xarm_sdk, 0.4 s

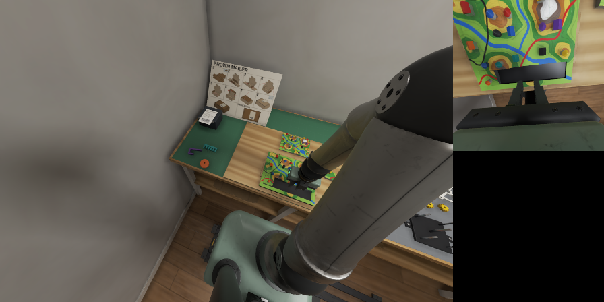R 327 -17 75, 0 1 -100, -3 -100 -1, 22. Base. Camera -2 176 724, 51 20 -84, 37 -93 0
arm.set_servo_cartesian([327.4, -17.3, 75.4, -179.6, -0.1, -1.6])
arm.set_gripper_position(167)
base.move(0.0, 0.0, 0.0)

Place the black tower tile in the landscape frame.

arm.set_servo_cartesian([327.3, -135.6, 75.5, -180.1, 0.0, -2.8])
base.move(0.0, 0.1, 0.0)
